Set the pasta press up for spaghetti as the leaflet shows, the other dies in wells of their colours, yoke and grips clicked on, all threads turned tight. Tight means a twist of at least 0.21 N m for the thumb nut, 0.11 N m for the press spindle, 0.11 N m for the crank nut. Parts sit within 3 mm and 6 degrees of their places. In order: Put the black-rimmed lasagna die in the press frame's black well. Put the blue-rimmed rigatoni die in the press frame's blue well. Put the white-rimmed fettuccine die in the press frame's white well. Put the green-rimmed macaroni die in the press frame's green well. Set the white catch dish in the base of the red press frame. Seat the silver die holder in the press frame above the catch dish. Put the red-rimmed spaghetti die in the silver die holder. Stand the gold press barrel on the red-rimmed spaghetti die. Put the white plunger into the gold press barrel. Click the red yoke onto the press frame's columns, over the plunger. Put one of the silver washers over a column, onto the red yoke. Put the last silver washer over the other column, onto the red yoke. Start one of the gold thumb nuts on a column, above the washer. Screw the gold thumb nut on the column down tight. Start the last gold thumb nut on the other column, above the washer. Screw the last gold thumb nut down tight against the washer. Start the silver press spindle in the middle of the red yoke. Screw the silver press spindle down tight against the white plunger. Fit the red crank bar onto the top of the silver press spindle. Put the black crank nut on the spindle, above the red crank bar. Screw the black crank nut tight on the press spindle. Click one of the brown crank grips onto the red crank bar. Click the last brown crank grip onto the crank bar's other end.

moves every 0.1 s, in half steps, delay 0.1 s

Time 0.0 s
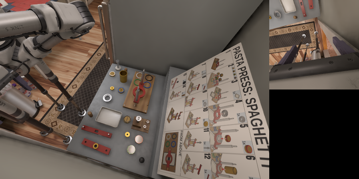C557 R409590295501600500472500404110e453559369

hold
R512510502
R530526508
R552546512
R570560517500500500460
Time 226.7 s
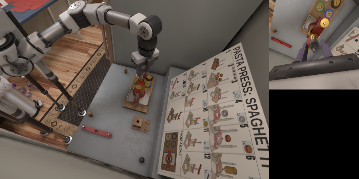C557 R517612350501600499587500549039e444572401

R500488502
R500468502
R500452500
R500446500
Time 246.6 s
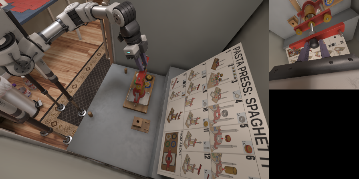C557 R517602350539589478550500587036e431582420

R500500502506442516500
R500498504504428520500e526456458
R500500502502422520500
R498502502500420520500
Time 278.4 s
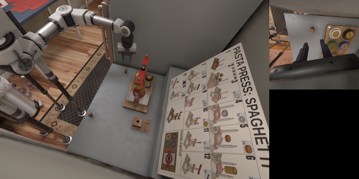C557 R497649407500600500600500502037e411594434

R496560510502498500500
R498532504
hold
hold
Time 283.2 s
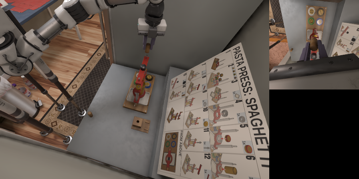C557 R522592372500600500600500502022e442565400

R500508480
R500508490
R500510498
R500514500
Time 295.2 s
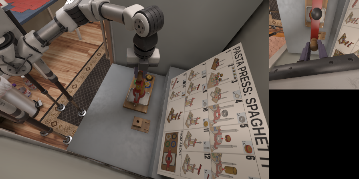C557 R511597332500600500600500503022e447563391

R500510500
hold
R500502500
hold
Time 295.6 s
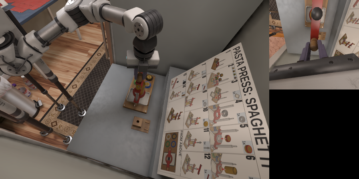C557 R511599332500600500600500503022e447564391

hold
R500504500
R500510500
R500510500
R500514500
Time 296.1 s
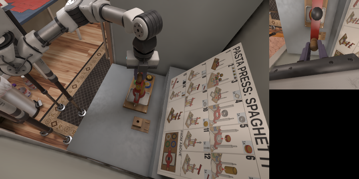C557 R511599332501600500600499503022e447564392

R500516500
R500518500
hold
hold
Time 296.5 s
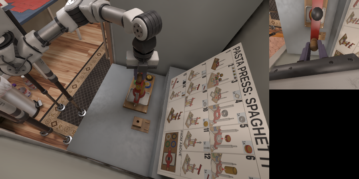C557 R511600332501600500600499503022e447564392

R500510500
R500504500
R500502500
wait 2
R500500498
R500498498
R500496498
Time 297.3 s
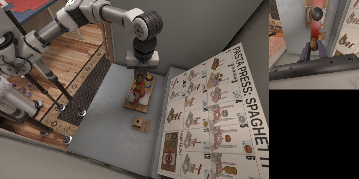C557 R511600332500600500600500503022e447564392

hold
hold
R500500500
hold
hold
hold
R500500500500500500510
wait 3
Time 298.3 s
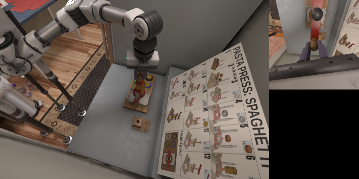C557 R511600332500600500600500503023e447564392

hold
R500500500
R500492500
R500472498
R500458498
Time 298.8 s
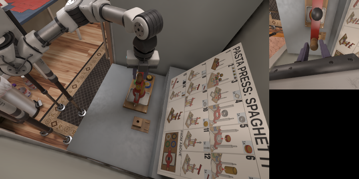C557 R511598332500600500600500503032e447564392

R496456500
R484460506
R458466512
R434472519
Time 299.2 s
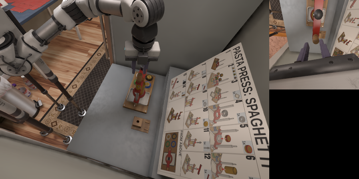C557 R508589333500600500600500503032e446560390

R416476525
R416482525500500500518
R432488521
R454494514
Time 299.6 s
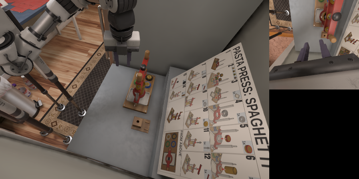C557 R491585338501600500600499503032e436556401

R478498506
hold
R500500500500500502500
hold
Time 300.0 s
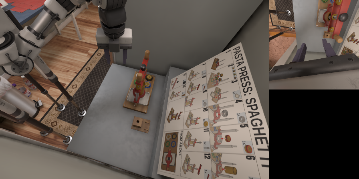C557 R487584339501600500600499503050e433556405

hold
hold
hold
hold
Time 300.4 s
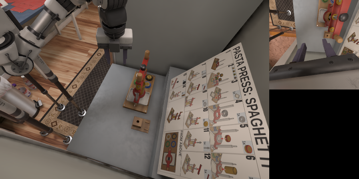C557 R487584339500600500600500503050e433556405

hold
hold
hold
hold
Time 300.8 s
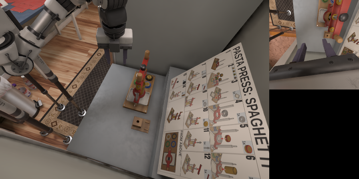C557 R487584339500600500600500503050e433556405

done
